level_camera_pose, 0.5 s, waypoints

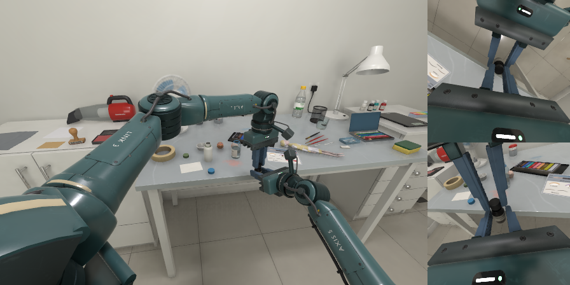R 156 393 496, -41 35 85, 90 0 43, 30. L 154 356 499, 3 100 -5, -86 0 -51, 18. Camera 457, 0 48 87, 100 0 0
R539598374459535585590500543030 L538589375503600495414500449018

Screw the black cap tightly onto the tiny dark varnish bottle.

R539598374459535584590500543000 L539589375503600495414500449000
